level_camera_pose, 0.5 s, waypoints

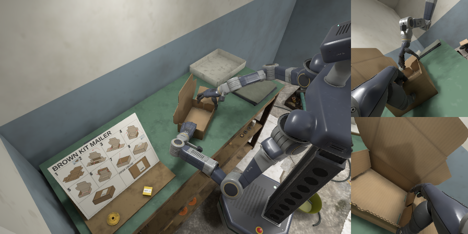R 188 934 952, -7 100 4, -89 -8 45, 96, tips 15 -10 122, 21 105 124, 3 109 122, -12 105 122, -28 103 103. L 93 957 761, 21 83 51, -34 55 -76, 8, tips 15 -32 123, 15 -64 125, 6 -48 63, -10 -43 56, -22 -42 51. Base. Camera 1840, -1 74 67, 100 1 0
R547734488493600504411492545096t500500500i500500500m500500500r500500500l500500500 L523739440521583551466555424008t500500500i500500500m500500500r500500500l500500500 B500500500

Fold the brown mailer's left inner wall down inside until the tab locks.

R547737489497600501411497546088t500505501i499501500m501497503 L524742441512596525461528412000t504470488i506532486m500503500l500501500
